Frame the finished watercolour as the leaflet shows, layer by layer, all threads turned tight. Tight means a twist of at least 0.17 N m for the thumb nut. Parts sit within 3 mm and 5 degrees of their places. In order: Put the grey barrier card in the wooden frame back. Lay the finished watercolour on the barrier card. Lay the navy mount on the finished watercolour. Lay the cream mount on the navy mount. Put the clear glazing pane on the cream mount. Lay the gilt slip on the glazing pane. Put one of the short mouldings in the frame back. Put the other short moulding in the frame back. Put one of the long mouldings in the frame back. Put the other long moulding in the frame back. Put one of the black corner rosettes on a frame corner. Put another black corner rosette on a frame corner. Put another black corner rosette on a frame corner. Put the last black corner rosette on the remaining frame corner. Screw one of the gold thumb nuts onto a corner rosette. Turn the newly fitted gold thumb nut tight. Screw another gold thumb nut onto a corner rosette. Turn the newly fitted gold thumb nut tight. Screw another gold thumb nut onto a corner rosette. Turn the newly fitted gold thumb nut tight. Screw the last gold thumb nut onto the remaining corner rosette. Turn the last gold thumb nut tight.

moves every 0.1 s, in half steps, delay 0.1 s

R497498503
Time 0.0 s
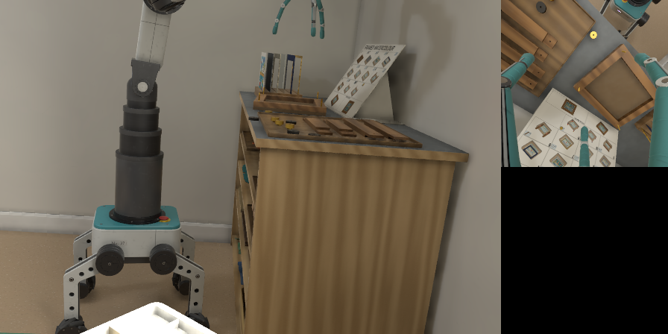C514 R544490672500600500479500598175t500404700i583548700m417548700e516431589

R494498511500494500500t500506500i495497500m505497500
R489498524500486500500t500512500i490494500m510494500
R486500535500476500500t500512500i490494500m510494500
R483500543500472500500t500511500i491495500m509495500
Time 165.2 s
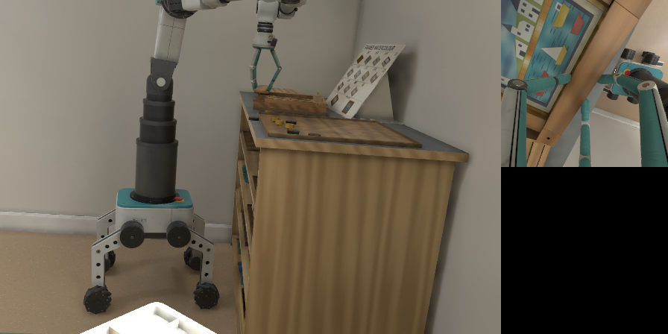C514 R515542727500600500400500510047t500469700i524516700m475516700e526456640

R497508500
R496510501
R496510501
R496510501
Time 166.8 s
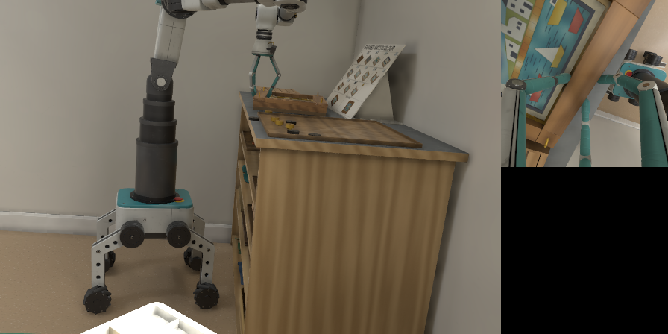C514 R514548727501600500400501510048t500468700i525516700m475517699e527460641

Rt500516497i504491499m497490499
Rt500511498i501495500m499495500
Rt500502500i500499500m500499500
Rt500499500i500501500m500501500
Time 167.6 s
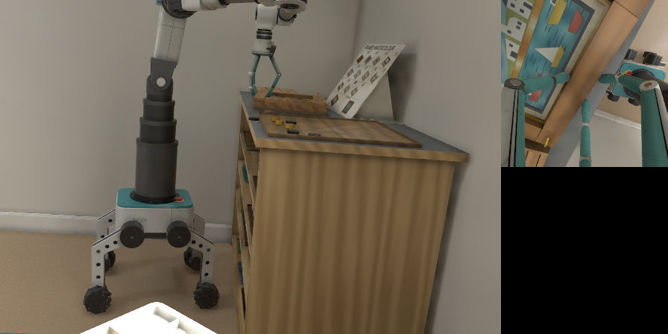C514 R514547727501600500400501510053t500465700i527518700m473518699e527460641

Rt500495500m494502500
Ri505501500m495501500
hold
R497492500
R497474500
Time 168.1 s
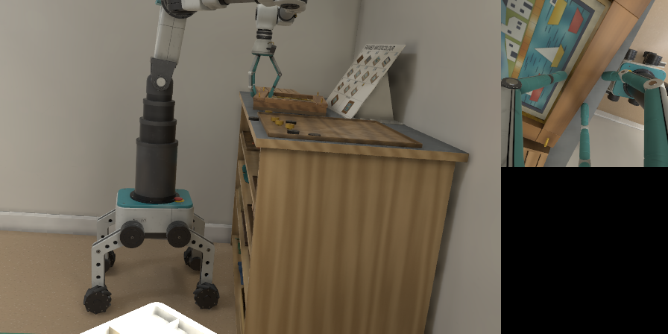C514 R514547727501600500400501510065t500460700i534520699m467520699e527460641

R497454500
R497438500
R499438499
R500452492499498501500
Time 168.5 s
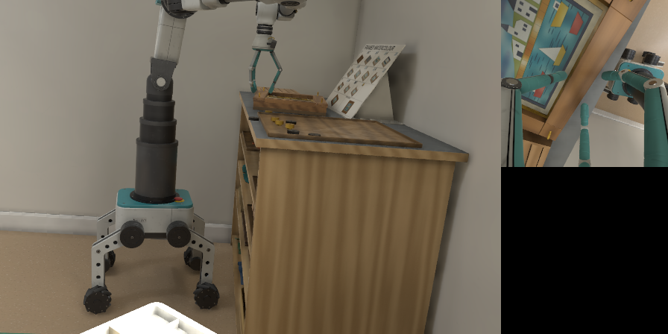C514 R514542727501600500400501510066t500460700i534520699m466520699e526457640

R502470479
R507484452499496501500
R513492423500494500500e442508409
R518496393500492500500e417512381
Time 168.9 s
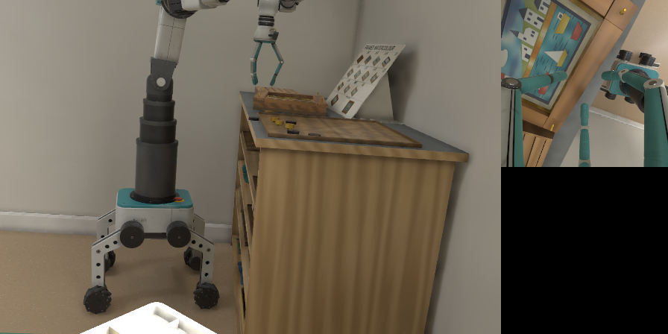C514 R515535723500600499400500509066t500460700i534520699m466520699e523455636

R523498372500490500500
R525498365500488500500
R525498362500488500500
R525498362499488499500
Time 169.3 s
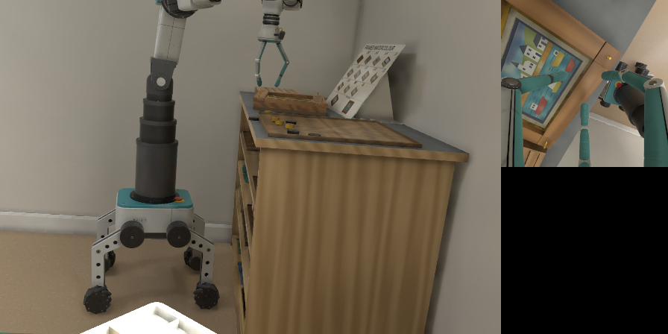C514 R519535703500600500400500503066t500460700i534520699m466520699e508458616

R525498362499490499500
R525498362499490499500
R525498362497490500500
R525498362497488500500
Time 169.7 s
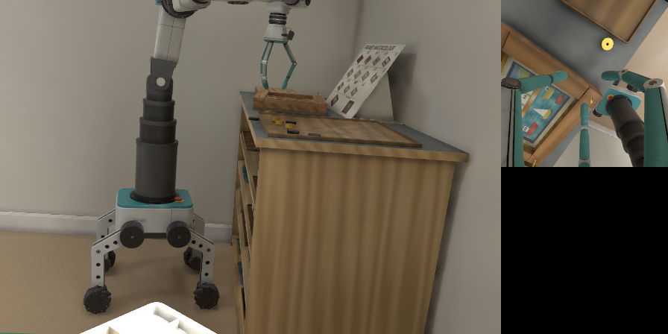C514 R523535680500600501400500497066t500460700i534520699m466520699e486464599

R525496362497488500500
R528496362499488499500
R526496361499490499500e409524478
R526498361499490499500
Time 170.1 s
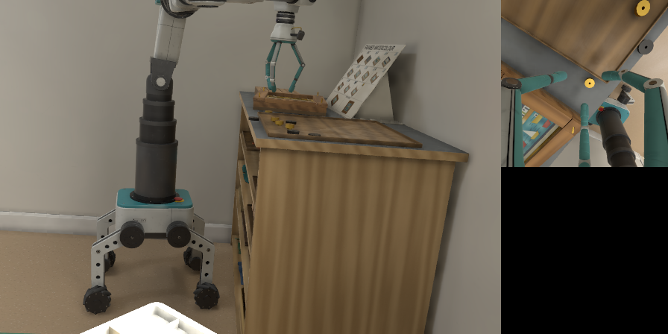C514 R528535656500600500401500490066t500460700i534520699m466520699e467468592

R525498362499490499500
R525500365497488500500
R523504372497488500500
R519518395
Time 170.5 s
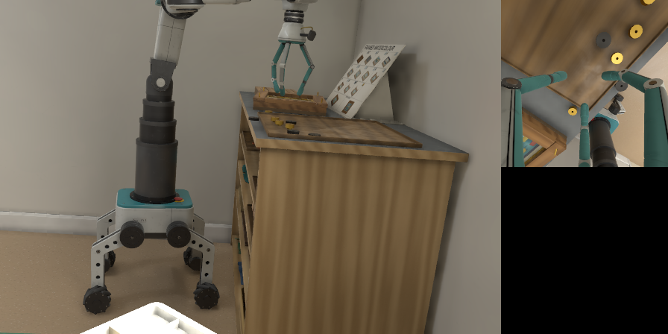C514 R532535633500600501401500484066t500460700i534520699m466520699e455471589

R514532421499494499500
R507548452499496499500
R504554472
R501546486
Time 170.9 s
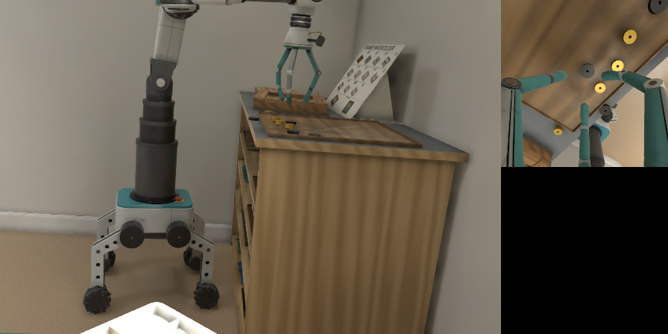C514 R535540617500600501402500479066t500460700i534520699m466520699e451471589

R499530496
hold
hold
hold
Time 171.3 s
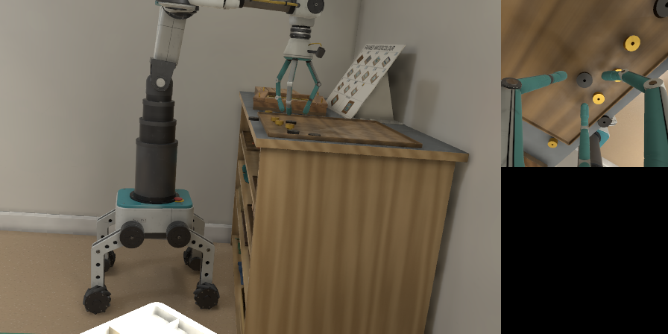C514 R536547615500600500402500479066t500460700i534520699m466520699e450471589

hold
hold
R499510501t500505499i497498500m503498500
R499522501i496497500m504498500
R499534501t500505500i496497500m504498500
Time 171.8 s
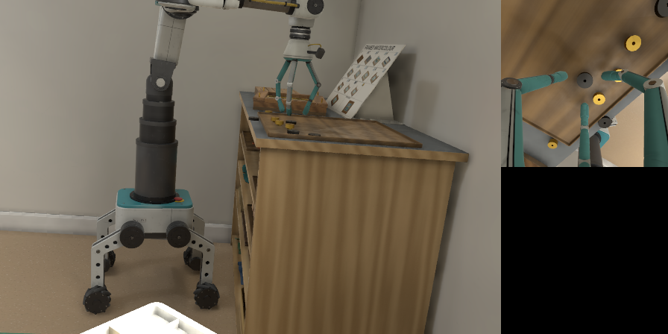C514 R536548615500600500402500479062t500463699i533519700m468519699e450471589

R499534501t500504500i496498500m504498500
R499528501t500504500i495498500m504497500
R499518501t500504500i496498500m504497500
Rt500510498i487493497m512493497
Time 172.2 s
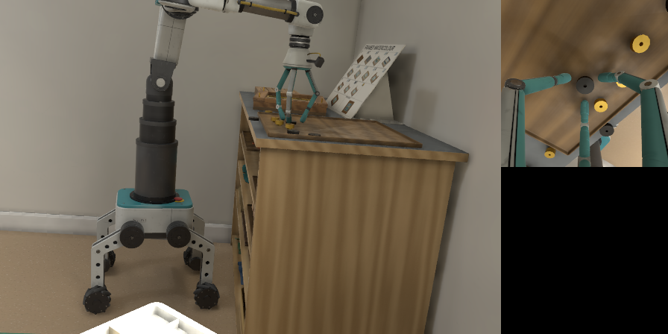C514 R536554615500600500402500479050t500468699i527516700m473516699e451471589

Rt500501500i499499500m501499500
Rt500499501
Rm495503502
hold
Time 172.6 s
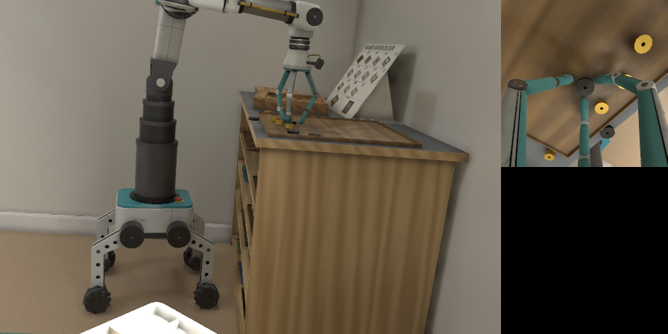C514 R536554615500600500402500479043t500471699i523513699m476514699e451471589

Rt500499500i502501500
Rt500505500i496498500m504498500
hold
Rt500505500
Rt500505500i496498500m504498500
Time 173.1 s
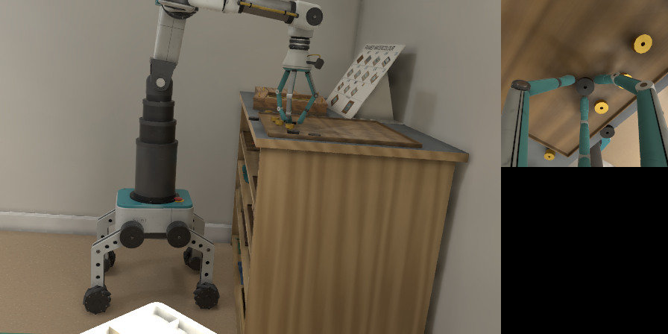C514 R536554615500600500402500479037t500475700i521512699m478513699e451471589

Rt500505500i496498500m504498500
Rt500505500i496498500m504498500
Rt500505500i496498500m504498500
Rt500506500i500500501m504498500
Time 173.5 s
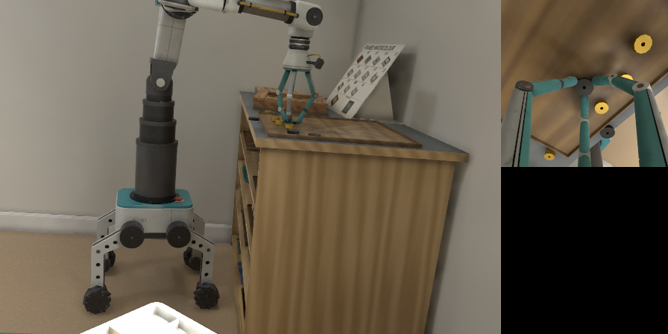C514 R536554615500600500402500479028t500480700i518511700m481511700e451471589

Rt500505498i494496498m506497498
Rt500509496i487492495m512492495
Rt500513495i481489493m518489493
Ri483491494
R499490501i483494494m517490494
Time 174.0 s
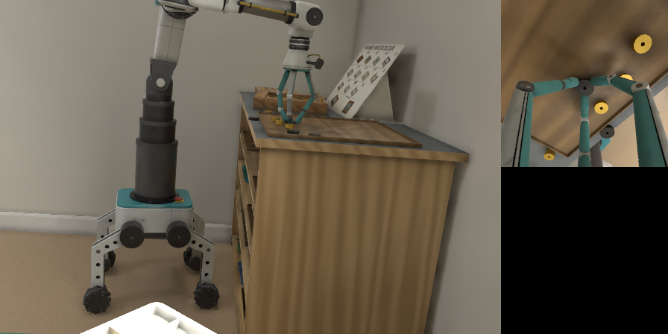C514 R536554615500600500402500479025t500483699i516508699m482511699e451471589

R499474501
R497450503t500511497
R497422503
R496412507
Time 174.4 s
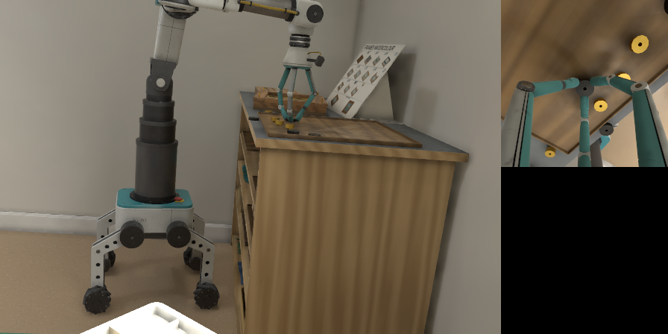C514 R536551615500600500402500479024t500483698i516508699m482511699e450471589

R495420513i483495495
R492438524
R489458535
R482472557e507506499
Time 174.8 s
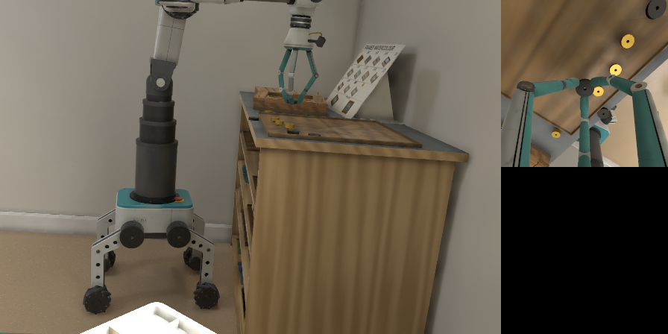C514 R535538617500600500402500479024t500484698i515509699m481511699e450470589

R473486585e513506502
R466492611
R460496625t500509497i483495494m519490493
R460496630
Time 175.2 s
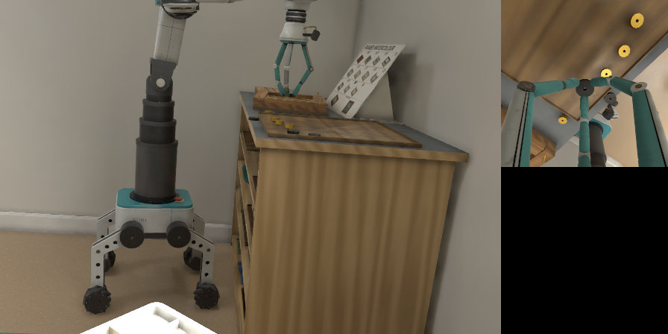C514 R532535629501600500402500479024t500484698i515509699m481511699e452471589

R460498630
R460498630
R460498630
R459498629
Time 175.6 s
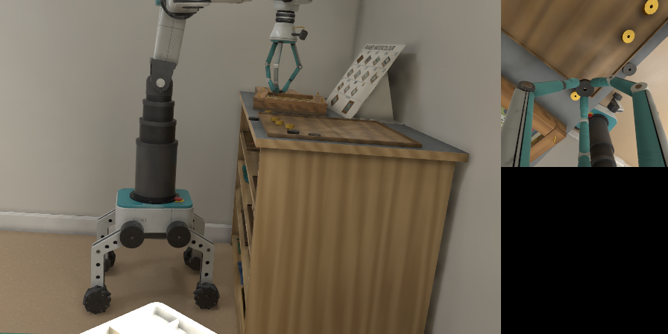C514 R526535650501600499402500479024t500484698i514509699m480511699e461469590

R459498629
R460498627i484496495m521491493e596488533
R461498629e606484546
R465496618e602482550
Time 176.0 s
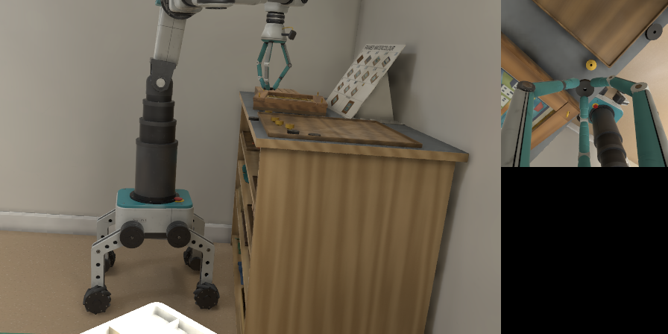C514 R519535672500600499402500479024t500484698i514510699m480511699e477468595

R468498598
R476502568
R486504541t499507498
R491506519
